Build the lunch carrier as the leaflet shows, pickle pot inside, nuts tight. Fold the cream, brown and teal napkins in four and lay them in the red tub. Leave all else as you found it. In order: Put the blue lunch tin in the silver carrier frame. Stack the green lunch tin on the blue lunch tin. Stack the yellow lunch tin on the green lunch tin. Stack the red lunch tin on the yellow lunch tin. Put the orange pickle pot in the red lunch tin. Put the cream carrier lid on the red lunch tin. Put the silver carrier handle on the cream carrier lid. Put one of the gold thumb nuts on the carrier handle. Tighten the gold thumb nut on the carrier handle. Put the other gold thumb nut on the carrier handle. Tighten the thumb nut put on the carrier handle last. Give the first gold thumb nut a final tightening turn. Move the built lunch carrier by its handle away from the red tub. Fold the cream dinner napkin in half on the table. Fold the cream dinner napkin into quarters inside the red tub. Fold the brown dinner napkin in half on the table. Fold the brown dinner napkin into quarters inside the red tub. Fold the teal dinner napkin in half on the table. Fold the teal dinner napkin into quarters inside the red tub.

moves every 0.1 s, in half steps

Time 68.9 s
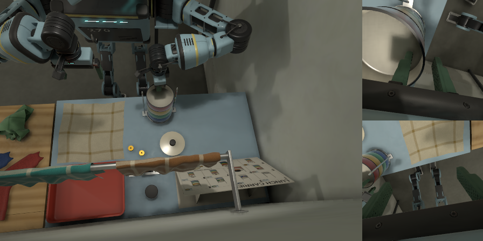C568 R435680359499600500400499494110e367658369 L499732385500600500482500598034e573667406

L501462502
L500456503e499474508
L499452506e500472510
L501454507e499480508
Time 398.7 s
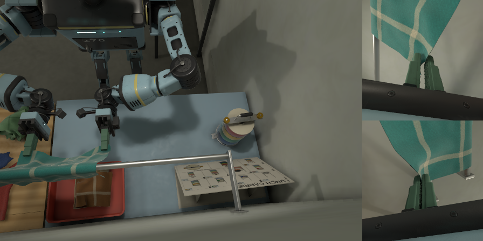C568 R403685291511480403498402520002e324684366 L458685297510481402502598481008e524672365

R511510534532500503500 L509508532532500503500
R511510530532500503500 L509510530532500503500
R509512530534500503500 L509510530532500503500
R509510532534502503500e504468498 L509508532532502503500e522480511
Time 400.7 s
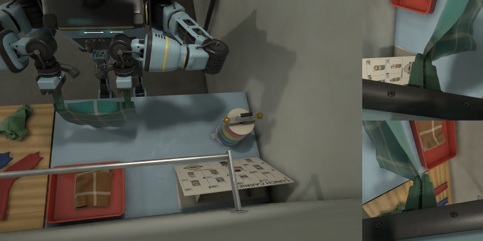C568 R415698339504585448507448415002e336661360 L473697343504586448493552585002e546663377

R506508566534500501500 L518510567534500503500
R504512568534500503500e506500494 L516512568532500503500e520490517
R502510566530500503500e510496496 L512508566530500503500e519474521
R500506562528500503500 L510504560528500501500e512482514
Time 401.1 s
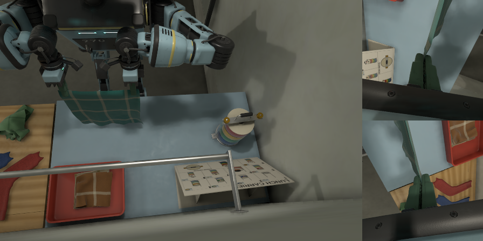C568 R415699353502595469508469405002e338660359 L476699358502595470492530595002e551661381

R497504546522500501500 L507502548522500501500
R497506532516500500500 L505506532516500500500
R498502516 L502502516508500500500
hold
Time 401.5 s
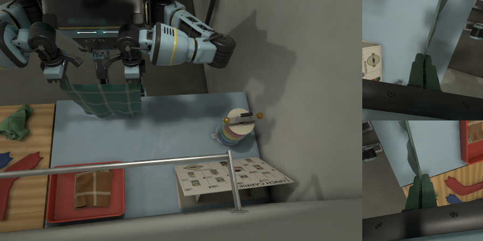C568 R415700359502598479508479403002e339660359 L477699364502598479492521597002e552660382

hold
hold
hold
L502500500
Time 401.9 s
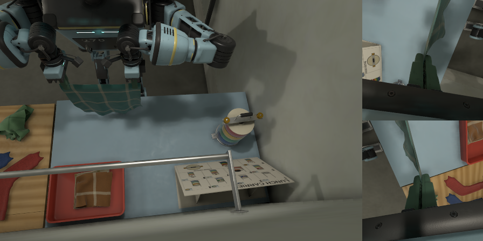C568 R415700359502598479508479403002e339660359 L477699364502598479492521597002e552660382

hold
hold
hold
hold
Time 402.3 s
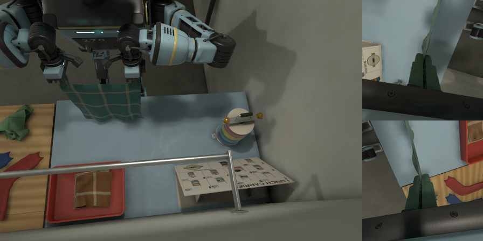C568 R415700359502598479508479403002e339660359 L477699364502598479492521597002e552660382

hold
hold
hold
hold
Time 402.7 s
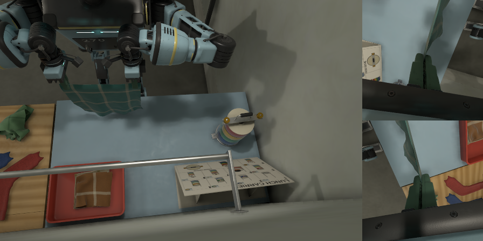C568 R415700359502598479508479403002e339660359 L477699364502598479492521597002e552660382

hold
hold
hold
hold
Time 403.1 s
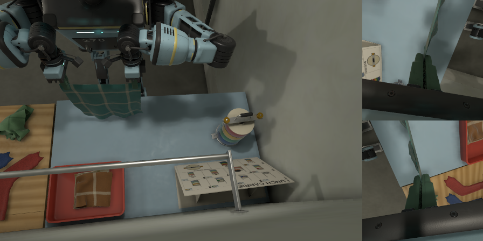C568 R415700359502598479508479403002e339660359 L477699364502598479492521597002e552660382

hold
hold
hold
hold
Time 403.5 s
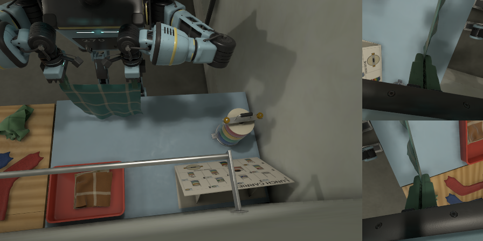C568 R415700359502598479508479403002e339660359 L477699364502598479492521597002e552660382

hold
hold
hold
hold
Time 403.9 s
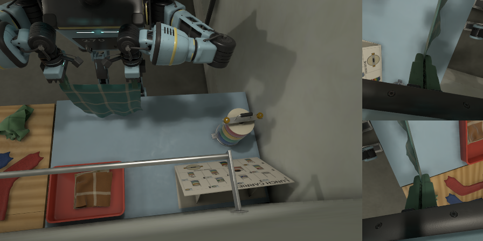C568 R415700359502598479508479403002e339660359 L477699364502598479492521597002e552660382

hold
hold
hold
hold
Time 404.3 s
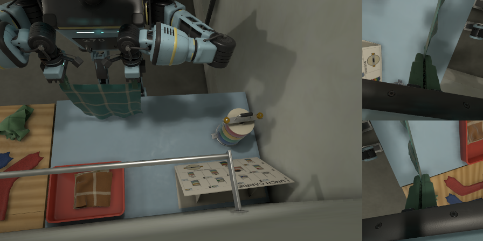C568 R415700359502598479508479403002e339660359 L477699364502598479492521597002e552660382

hold
hold
hold
hold
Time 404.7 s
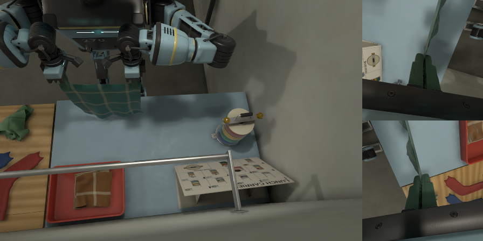C568 R415700359502598479508479403002e339660359 L477699364502598479492521597002e552660382

hold
hold
hold
hold
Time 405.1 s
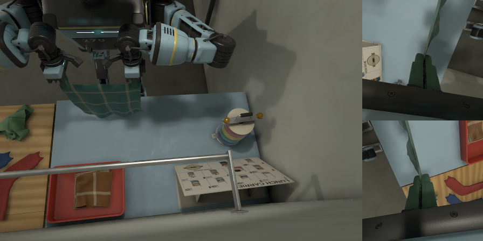C568 R415700359502598479508479403002e339660359 L477699364502598479492521597002e552660382

hold
hold
hold
hold
hold
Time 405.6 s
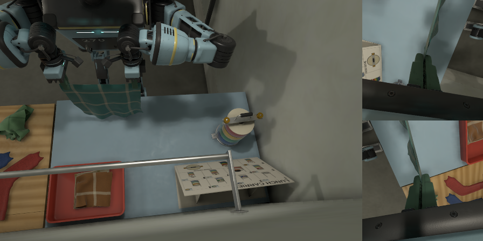C568 R415700359502598479508479403002e339660359 L477699364502598479492521597002e552660382

hold
hold
hold
hold
R500510490 L500512488
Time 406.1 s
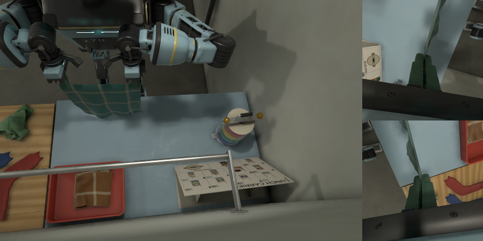C568 R415700359502598479508479403002e339660359 L477699364502598479492521597002e552660382

R501522476498500500500 L501522476498500500500
R501530458496500500500 L503532458496500500500
R504534442494500500500 L504534442492500500500
R504532430492500500500 L504532430492500500500
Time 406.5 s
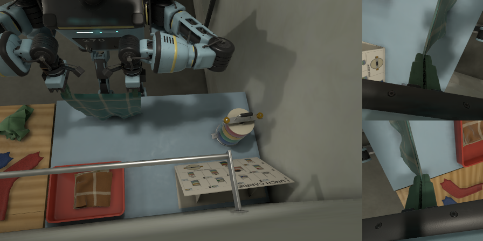C568 R415706351502597476508476403002e338665358 L477705355502597476492524597002e552665381

R504528422492500500500e500514496 L504530424492500498500e494516492
R502528422492500500500 L504530424492500500500
R502530424492500500500 L504528426492500500500
R504536430494500498500 L504534432
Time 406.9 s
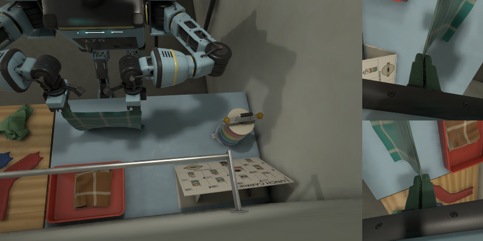C568 R416713334502596471508471405002e339669357 L478712339502596471492529595002e551669379

R504540436494500498500 L504542436496500500500
R504542442 L504546440494500500500
R504544444496500500500 L504544444
R503544446 L503544448
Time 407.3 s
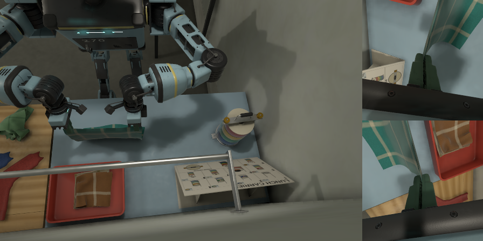C568 R417721323503595469508468405002e340675356 L479720327502595469492532595002e548675376

R503544448496500500500 L503544450498500500500e484516490
R501544450 L503544452496500500500
R501542452 L501542454
R503542456 L501542456
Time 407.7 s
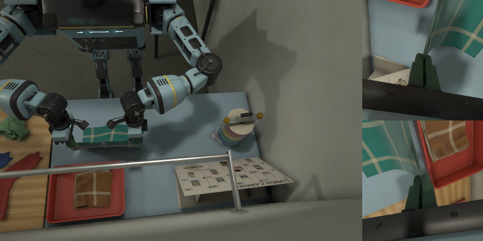C568 R417732311503594467508467406002e343680354 L479731315502594467492533594002e545680374

R503536460498500500500 L503536460
R503526470 L503530470498500500500
R501518478498500500500 L501518478
R500510488 L500510490
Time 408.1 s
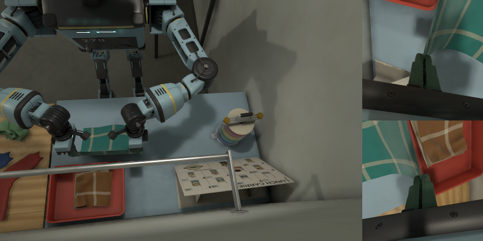C568 R418738304503594466508466406002e346684353 L480737308502594466492534594002e542683372

hold
hold
L500498500
hold
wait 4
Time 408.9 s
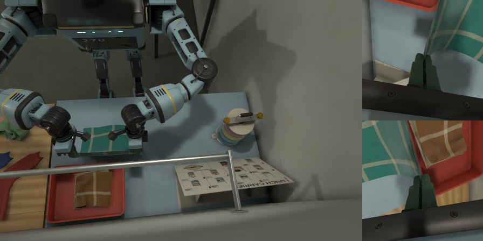C568 R418739303503594466508466406002e346684353 L480738308502594466492534594002e542684372

R500506508498500500500 L498506506498500500500
R500514518494502500500 L498512516494500500500
R499524528490502500500 L499522526490502498500
R499530536488502500500e484512508 L499528532488502498500
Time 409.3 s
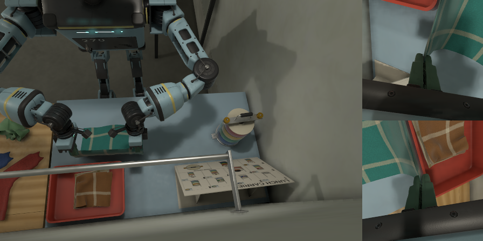C568 R418741307503592462507462408002e344686354 L480740311503592462493538592002e544685373

R497536542488502500500e480514509 L499536538488500500500
R497538542486500500500e484520510 L499538542486500500500
R499538544484500500500e486524510 L499538542484502500500
R497538544484502500500 L499538542484502500500
